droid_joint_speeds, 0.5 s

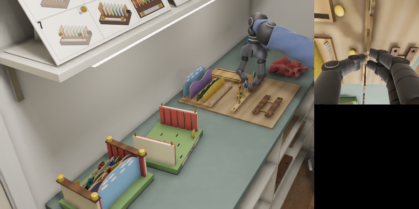R joints 14 20 60 81 28 -113 138, 448 -878 882, 15 19 -97, -69 72 3, 0, tips 0 -12 176, 15 10 178, -15 10 178. Torso joints 942. Base. Camera 1037 319 1595, -12 -84 -52, -98 19 -7

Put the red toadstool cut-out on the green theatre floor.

[-0.12, -0.26, 0.02, 0.51, 0.08, 0.14, -0.05, 1.00, 0.000, 0.000, 0.000, 0.000, 0.000, 0.000, 0.000, 0.000, 0.000, 0.000, 0.000, 0.000, 0.000]
